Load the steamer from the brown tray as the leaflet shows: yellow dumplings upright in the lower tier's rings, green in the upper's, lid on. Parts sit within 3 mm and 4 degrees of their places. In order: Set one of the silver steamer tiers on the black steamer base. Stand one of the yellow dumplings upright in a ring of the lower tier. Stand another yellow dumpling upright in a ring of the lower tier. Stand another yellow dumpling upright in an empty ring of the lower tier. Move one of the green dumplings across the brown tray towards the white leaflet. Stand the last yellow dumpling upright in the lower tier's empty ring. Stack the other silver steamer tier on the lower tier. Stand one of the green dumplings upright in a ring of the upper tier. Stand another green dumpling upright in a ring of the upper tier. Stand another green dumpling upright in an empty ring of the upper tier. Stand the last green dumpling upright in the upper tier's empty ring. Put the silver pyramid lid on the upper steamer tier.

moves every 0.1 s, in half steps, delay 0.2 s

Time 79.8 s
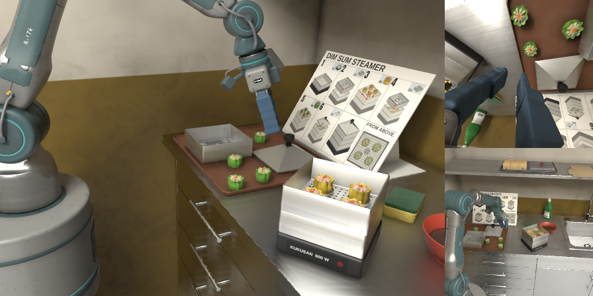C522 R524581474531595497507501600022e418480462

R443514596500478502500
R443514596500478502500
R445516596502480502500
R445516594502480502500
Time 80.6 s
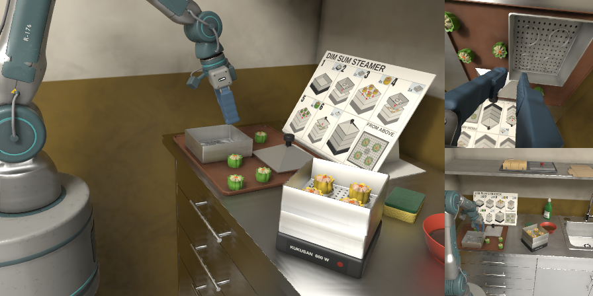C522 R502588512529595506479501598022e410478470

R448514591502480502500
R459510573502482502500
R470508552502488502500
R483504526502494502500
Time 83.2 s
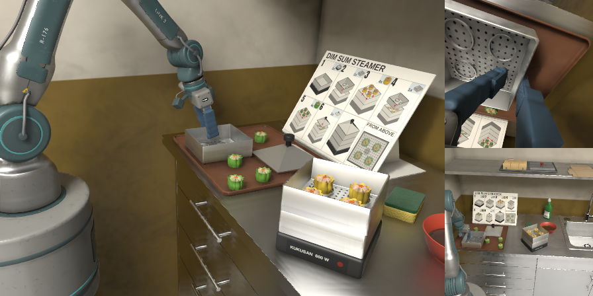C522 R488607535527596511461500592022e416483483

hold
hold
R500488498
R500472498
R497458497
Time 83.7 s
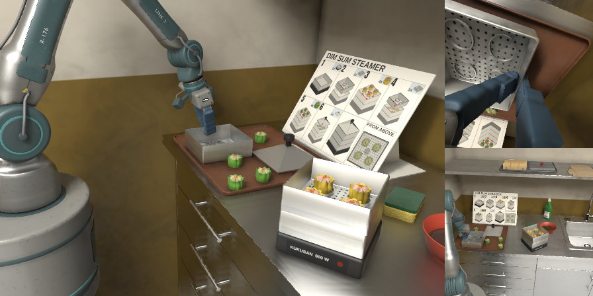C522 R488607535526596511461500592002e416483483

R497452497
R498460498
hold
hold
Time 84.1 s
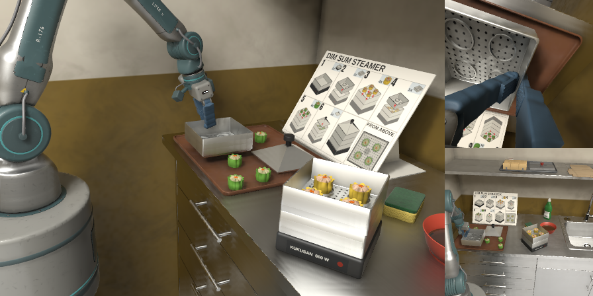C522 R488601535526596511461500592002e412481480

hold
hold
R502474491
R507452484498502498500
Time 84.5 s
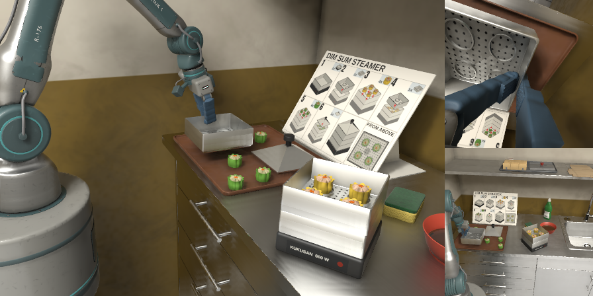C522 R488599535526596511461500592002e412480480

R517436468498508498500
R530436448498512498500
R542442431500516500500
R550450419500520500500
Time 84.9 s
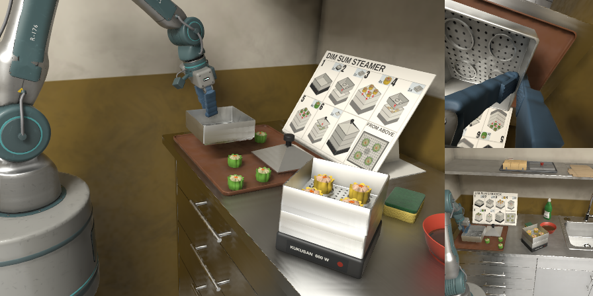C522 R491589531527596510465500593002e408478474

R554458410498522498500
R555462406498522498500
R557466406498524498500
R557468406498524498500
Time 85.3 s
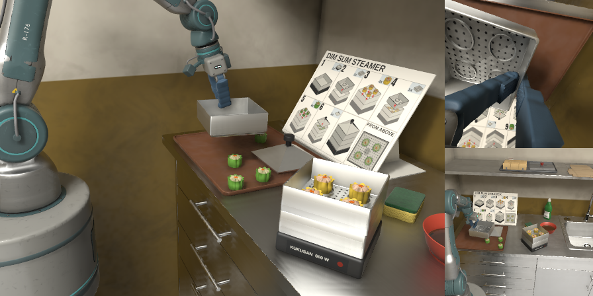C522 R500581516528596507476499597002e408477470

R557470406496524499500
R557472404496524499500
R559474403498524498500
R559478405498524498500
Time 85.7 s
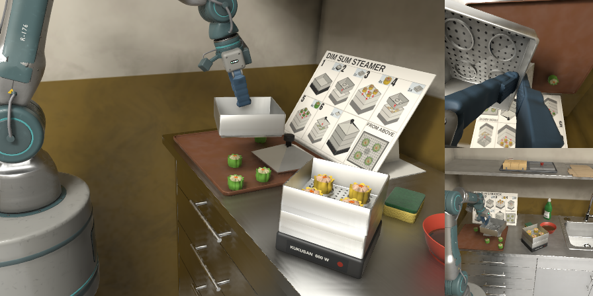C522 R513574497528596502493500600002e411478466

R559480403498524498500
R559484403498524498500
R559486403498524498500
R557488404496524499500
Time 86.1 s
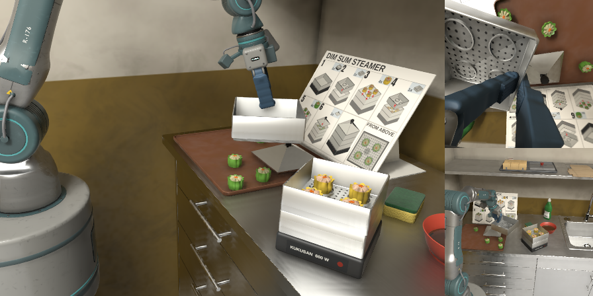C522 R528570474528596497513500599002e420481461

R557490406496524499500
R559492405498524498500
R559496403498524498500
R557498404498524498500
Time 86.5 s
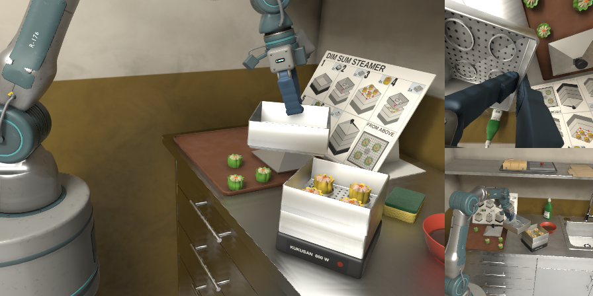C522 R539568456527596492528500596002e429484458

R557498406498524498500
R554496410498522498500
R543496427496518499500
R530496448496514499500
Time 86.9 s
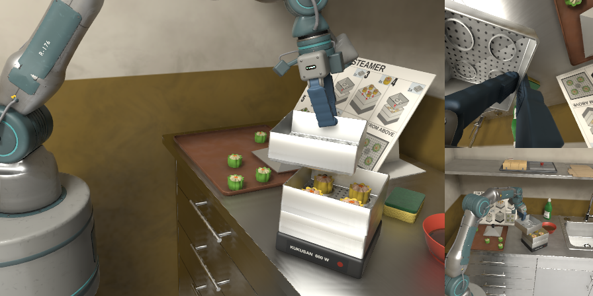C522 R554568433525596487546500589002e445495450

R513494475
hold
R496494501
hold
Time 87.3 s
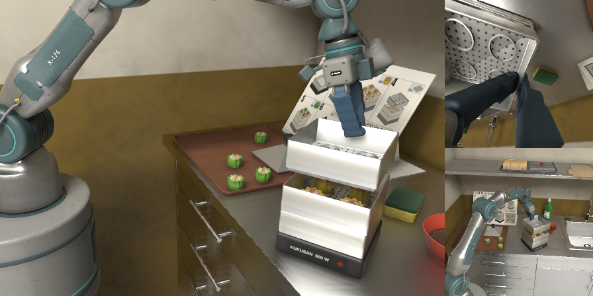C522 R560568424524596484553501585002e449499447

hold
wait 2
R495496503
hold
hold
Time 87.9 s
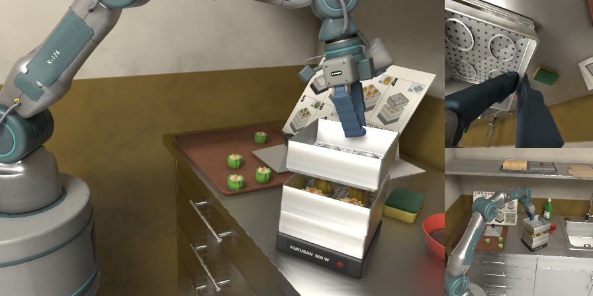C522 R559568424524596484553501585002e450499447

hold
R497506503
R497516503
R496522501
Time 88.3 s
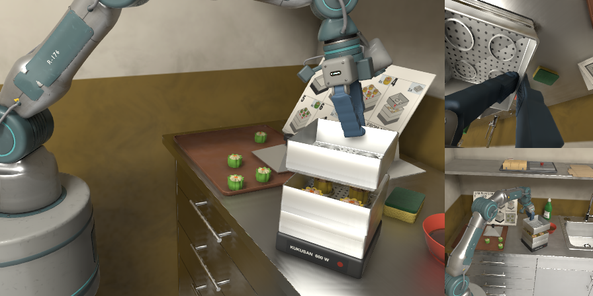C522 R559568424524596484553501585002e449499447

R496522501
R496518501
R496512501
R496508501
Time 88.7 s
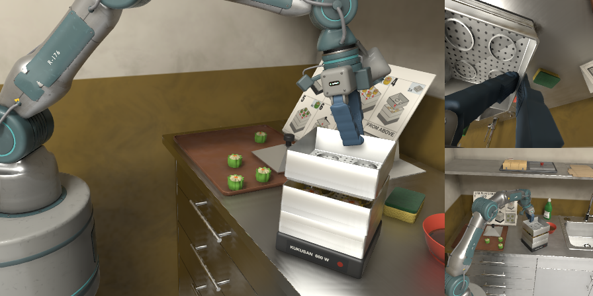C522 R559573424524596484553501585002e450499447

R496506501
hold
R496498501500500500510
R496498501500500498509
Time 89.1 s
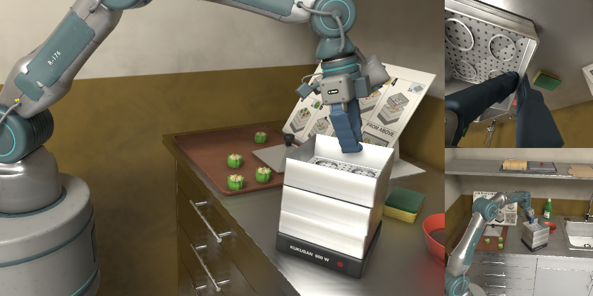C522 R559576424524596484553501585002e450499447

hold
hold
hold
R499496504
